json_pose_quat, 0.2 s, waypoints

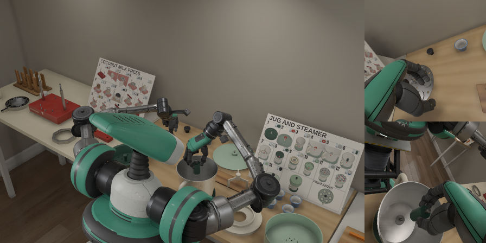R 413 6 187, 0 0 -100, -73 68 0, 20, tips 14 28 124, 23 62 126, 6 64 125, -10 42 56, -22 42 51. L 586 265 146, -1 0 -100, -90 -43 1, 38, tips 15 -20 124, 24 -73 125, 6 -74 125, -10 -40 66, -21 -39 60. Base. Camera -666 -752 1234, 67 51 -54, 60 -80 -2
{"right": {"position": [0.413, 0.006, 0.187], "rotation": [0.001, 0.399, -0.917, 0.000], "gripper": 0.020, "thumb": [0.014, 0.028, 0.124], "index": [0.023, 0.062, 0.126], "middle": [0.006, 0.064, 0.125], "ring": [-0.010, 0.042, 0.056], "little": [-0.022, 0.042, 0.051]}, "left": {"position": [0.586, 0.265, 0.146], "rotation": [0.003, 0.846, -0.533, -0.003], "gripper": 0.038, "thumb": [0.015, -0.020, 0.124], "index": [0.024, -0.073, 0.125], "middle": [0.006, -0.074, 0.125], "ring": [-0.010, -0.040, 0.066], "little": [-0.021, -0.039, 0.060]}, "base": [0.000, 0.000, 0.000]}

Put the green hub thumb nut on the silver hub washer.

{"right": {"position": [0.412, 0.006, 0.145], "rotation": [0.004, 0.376, -0.927, -0.001], "gripper": 0.006, "thumb": [0.016, 0.048, 0.118], "index": [0.022, 0.052, 0.122], "middle": [0.006, 0.055, 0.121], "little": [-0.022, 0.041, 0.051]}, "left": {"position": [0.586, 0.265, 0.145], "index": [0.024, -0.072, 0.125]}, "base": [0.000, -0.001, 0.000]}
